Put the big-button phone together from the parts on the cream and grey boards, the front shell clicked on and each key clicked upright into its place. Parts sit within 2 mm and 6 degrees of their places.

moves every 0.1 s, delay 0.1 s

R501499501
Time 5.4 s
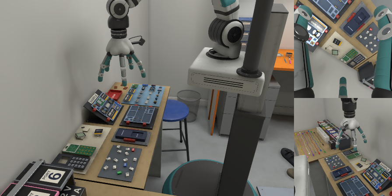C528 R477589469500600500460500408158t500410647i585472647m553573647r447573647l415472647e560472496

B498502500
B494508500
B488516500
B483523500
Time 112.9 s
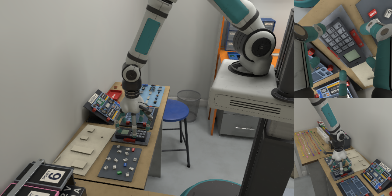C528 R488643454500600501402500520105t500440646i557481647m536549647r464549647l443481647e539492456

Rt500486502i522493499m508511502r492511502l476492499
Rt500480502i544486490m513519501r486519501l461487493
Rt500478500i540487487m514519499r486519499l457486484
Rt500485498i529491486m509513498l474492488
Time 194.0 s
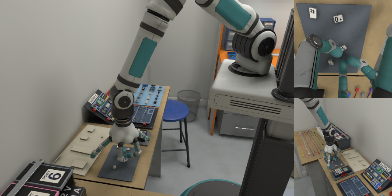C528 R482653417500600500542500409015t500485633i613463629m509513633r491513633l387464629e532504435

R501508500
R501505501
hold
hold
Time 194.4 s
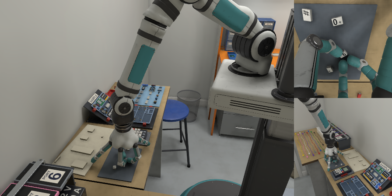C528 R482657417500600500542500409015t500485633i613463629m509513633r491513633l387464629e531506435

R501499500t500502500m499499500r501498500
Rt500505500m497496500r503496500
Rt500505500r503496500
Rt500505500m497496500r503496500
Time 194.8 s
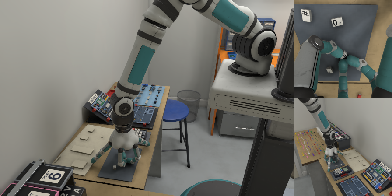C528 R482657417500600500542500409009t500488633i613463629m508511633r493510633l387464629e531506435

Rt500501499m499499499r501499499
Rt500503497i498501502m498498497r502497497l504501503
R501499501i496501504l506502505
R501496501t500502498i495502505l506502505
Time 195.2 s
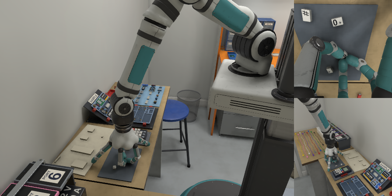C528 R482657417500600500542500409009t500488633i612464630m508511633r493510633l389464631e531506435

R501492501r502498498
R502486500l504501503
R502482500l504501503
R501487500i499500501l504501503
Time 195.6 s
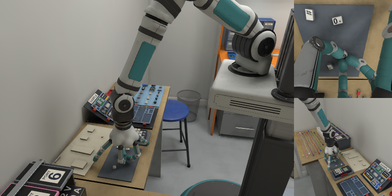C528 R482653417500600499542500409009t500488633i607465634m508511633r493510633l395466635e533504435

hold
hold
R503492506500509500500
R505485513500520500500
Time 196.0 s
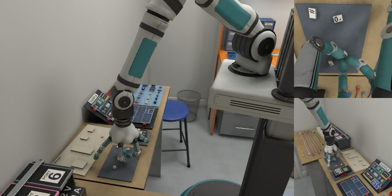C528 R482650417500600500537500407009t500488633i607465635m508511633r493510633l398467638e535501436

R508488522500533500500
R511495529500544500500
R512499533500550500500l501500501
R511499533500551500500r502498497l502501501
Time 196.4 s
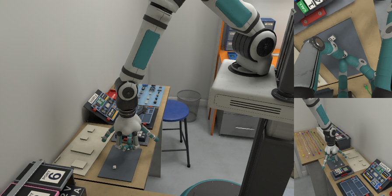C528 R486647427500600499488499401009t500488633i607465635m508511633r493510633l398467638e536497441

R512500532500550499500i499500501
R512499532501550500500r502498498l502501501
R512499532501550500500
R512499532500550500500
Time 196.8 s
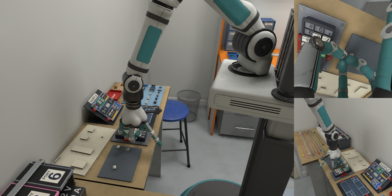C528 R491647442500600500417500444009t500488633i606465635m508510633r493510633l400468639e538494450

R512499532500550500500
R512500531500548500500
R509504524500539500500
R507508517501527500500
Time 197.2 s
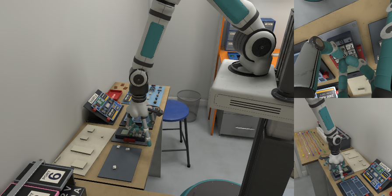C528 R496648455500600499400500508009t500488633i606465636m508510633r493510633l400468639e538492457

R504508509501514500500
R502506503500505500500
R501503500
R501502500t500502499m499498499r501499499
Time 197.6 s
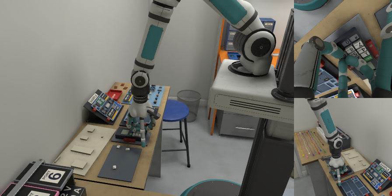C528 R496651457500600500402500521009t500488633i606465636m508510632r493510633l400468639e537494458

Rt500501500m500499500
Rt500500499m500501501r500501501
Rt500500499m501501500
Rt500499500m501502501r499502501
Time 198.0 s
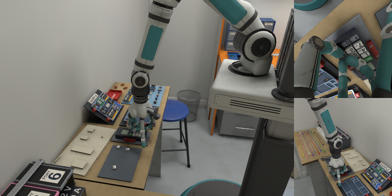C528 R496651457500600500402500521009t500487633i606465636m508510632r493510632l400468639e536494458

Rt500498500
Rm502503501r498504501
Rm502504501r497504501
R502500500t500499500m503504502
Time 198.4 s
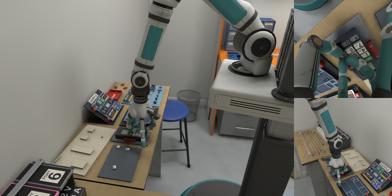C528 R496651457500600500402500521013t500485633i606465636m509512632r492511632l400468639e536494458

R505495500r497503502
R508491499m502503502r498503502
R507493499i502499498m500500501r500500501l496499498
Ri504499496m499499500r501499500l492497495
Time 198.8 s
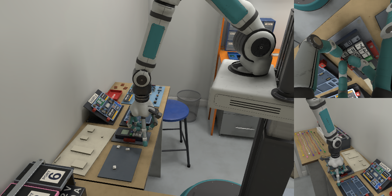C528 R498649457500600500402500521018t500485633i606465636m511514633r489514633l400468639e538493458

R501499500i506498495m499498499l491497493
Rr501499499l493497494
R500499499500499500500i504499497m499499499
R495497489500497500500l494498494
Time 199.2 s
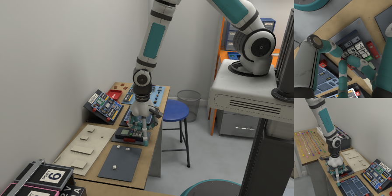C528 R498649456500600500402500521015t500485633i612463630m510513633r491513633l392465633e538492458

R489496476500495500500l496499496
R481496461500493500500
R475498450500491500500l496499496
R472499445500490500500l496499496
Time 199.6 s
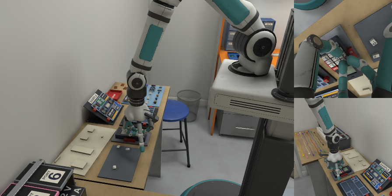C528 R490648441500600500401500511015t500485633i612464630m509513633r491513633l391465633e537495449

R472499445499489500500
R472499445499489501500
R473499447499490501500
R478499455499492500500
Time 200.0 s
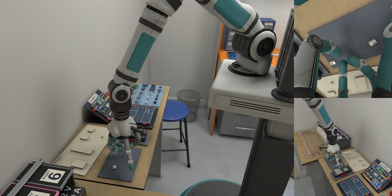C528 R479648420500600500400500497015t500485633i611464630m509513633r491513633l391465633e534500439

R483499466499494500500
R491499482499496501500
hold
R501498501
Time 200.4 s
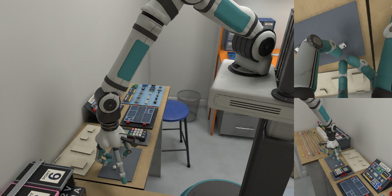C528 R472648408500600500401500489015t500485633i611464630m509513633r491513633l391465633e532506432

R501498501500500500500
hold
hold
R501509501500501500500
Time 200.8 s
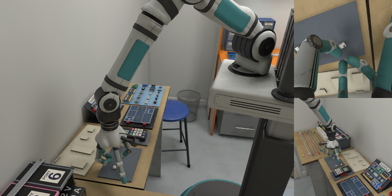C528 R472648408500600500401500488015t500485633i611464630m509513633r491513633l391465633e532506432

R501519501
R501519500
R501513500
R502508500
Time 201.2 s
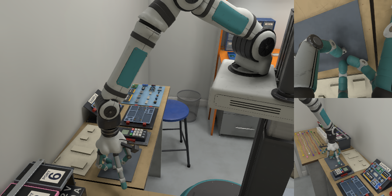C528 R472655408500600500401500489015t500485633i611464630m509513633r491513633l391465633e529511431

R501505501
hold
R501500501
Rt500502500m499499500r501499500
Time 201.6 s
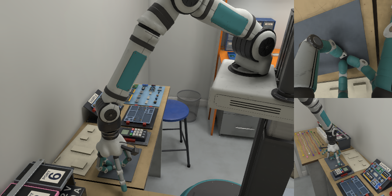C528 R472657408500600500401500489015t500485633i611464630m509513633r491513633l391465633e529512431

Rt500505500m497496500r503496500
Rt500505500
Rt500505500m497496500r503496500
Rt500501499m499499499r501499499
Rt500503497i499500501m498497497r502498497l498499498
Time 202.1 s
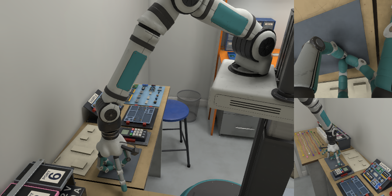C528 R472657408500600500401500489009t500489634i611464630m508511634r492510634l391465633e529512431

R501499500i497501503l501500500
R501496500i496501503l501500501
R501492500t500502498i496501503r501498498l501500501
R501486501m498498497
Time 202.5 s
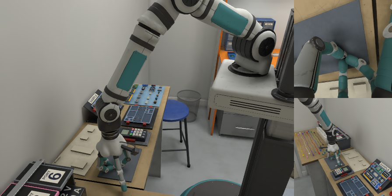C528 R472656408500600500401500489009t500489633i609465633m508511633r493511633l394465635e529512431

R501482501i496502503
R501487501t500502499i495502504
hold
hold
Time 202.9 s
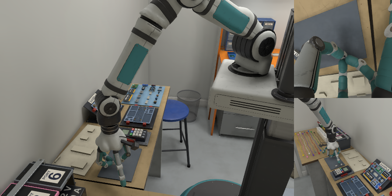C528 R472651408500600500401500489009t500488633i603467637m507511633r492510633l394465635e531508432

R506492508500502500500
R513485518500504500500
R521487532500507500500
R528495543500510500500
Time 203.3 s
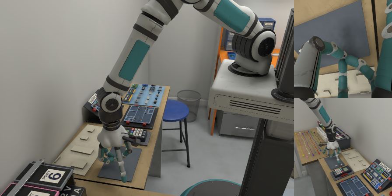C528 R474648411500600500400500492009t500488633i602467638m507511633r492510633l394465635e533504434

R532499550500511500500
R533499551500511500500
R533499550500511500500
R531500547500511500500
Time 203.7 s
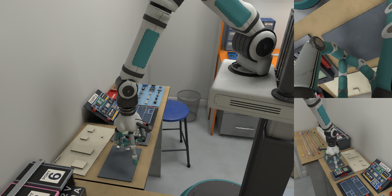C528 R487647431500600499400500508009t500488633i602467638m507511633r492510633l394465635e537496444

R524504536501509500500
R516508524501505500500
R508509512t500503498i499500500m499498499r502498499
R503506504500501500500l501501501
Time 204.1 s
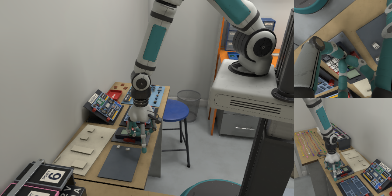C528 R497649447500600500402500520009t500488633i602467638m507511633r492510633l394465635e538493452

R501503500i499500501
R501502500t500502499
Rt500501500m500499500r501500500l500499500
Rt500500499i499500500m500501500r500501500l499499499
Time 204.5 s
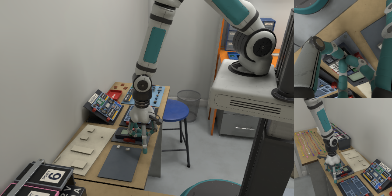C528 R498651448499600500402500521009t500488633i601467639m508510633r492510633l394466636e537494452

Rt500499499r499501500
Rm501502500r499502500
Rt500498500i501500499
Rt500497500m502504501r498503501
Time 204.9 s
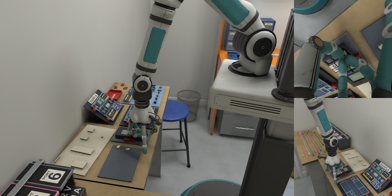C528 R498651448500600500402500521010t500487633i600467639m508511631r492510631l394465635e537494452

Rt500498500r497504502
R502499500m503504502
R505495500
R507492499m502503502r498503502
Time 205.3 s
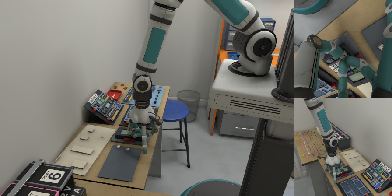C528 R498651447500600500402500521016t500485633i600467639m509514632r490513632l394465635e538493452

R506493499t500499500i503499498m500500501r500500501l498500499
Ri507498495m499498500r501499500l496499496
Ri508497494r502498499l495499496
Ri508498494m499498499l495498496
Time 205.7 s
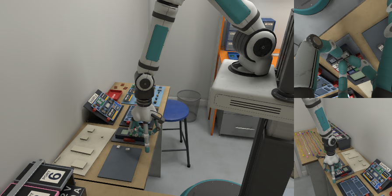C528 R500649447500600500402500521017t500484633i605466636m510514633r490514633l392465634e539492452

R500498500500501500500i506498495
R497497497500508500500l499500498
R493495493500518500500i502499498l498500498
R488496489500530500500l497499497
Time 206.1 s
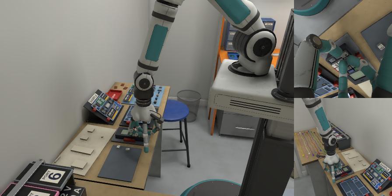C528 R499648446500600500404500529016t500484633i611464630m509513633r491513633l390464632e539492451

R484498486500539500500i501500499l498499498
R482500484500543500500l496499496
R482499484500544500500l497499497
R482499484500544500500
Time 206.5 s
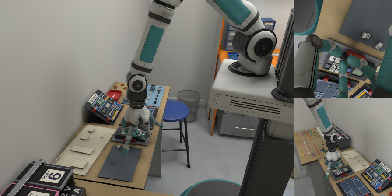C528 R491648440500600500436500577016t500484633i612464629m509513633r491513633l389464631e537495448

R483499484500542500500l497499497
R485499487500536501500
R489499491500527501500
R495499495499515500500
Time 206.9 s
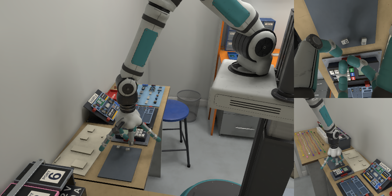C528 R484648434500600500488500599016t500484633i613464629m509513633r491513633l389464631e535498445

hold
hold
hold
R501509501500501501500
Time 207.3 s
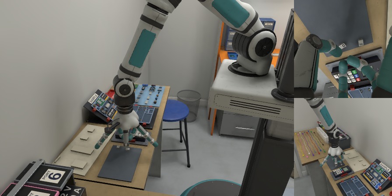C528 R483648433501600500496500600016t500484633i613464629m509513633r491513633l389464631e535498445

R501518501
R502519500501501500500
R502513500
R502508500
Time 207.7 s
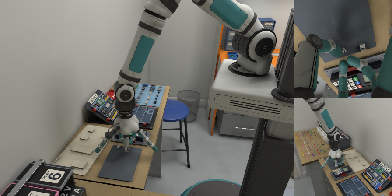C528 R483654433500600500498500600016t500484633i613464629m509513633r491513633l389464630e531502444

R501505501
hold
hold
Rt500502500m499499500r501498500l499500499
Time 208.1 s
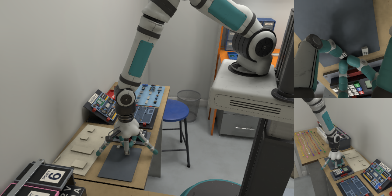C528 R483657433500600501498499600016t500484633i613464629m509513633r491513633l389464630e530504443

Rt500505500m497496500r503496500
Rt500505500r503496500
Rt500505500m497496500r503496500l498499498
Rt500501499m499499499r501499499
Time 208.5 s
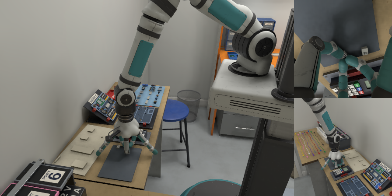C528 R483657433500600500498500600009t500488633i613464629m508510634r493510634l390464632e530504443

Rt500502498i497501503m498497497r502497497l499500499
Ri495501504l502501502
R501496501i494502505m498498497l504501503
R501492501i494502505
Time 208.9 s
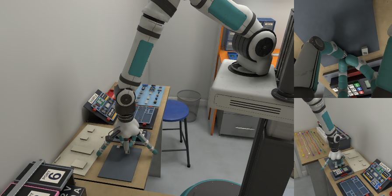C528 R483656433500600500498500600009t500488633i608465633m508510633r493510633l392465633e530504444

R501486500m498499498l502500501
R502483500i496501503l504501503
R502487500i496501503l505502504
hold
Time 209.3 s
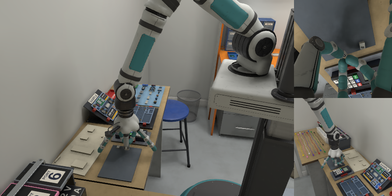C528 R483651433500600500498500600009t500488633i603466637m508510633r493510633l396466636e533500444

hold
hold
R504492505499492500500
R508486510499482500500
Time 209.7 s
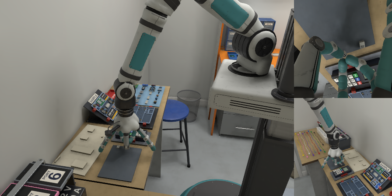C528 R484650433500600500493500600009t500488633i601467638m508510633r493510633l398467638e534499445

R513488516500470500500
R518495521500460500500
R519499523500454500500r503498497l501500500
R519499524500453500500i499501501l501500501
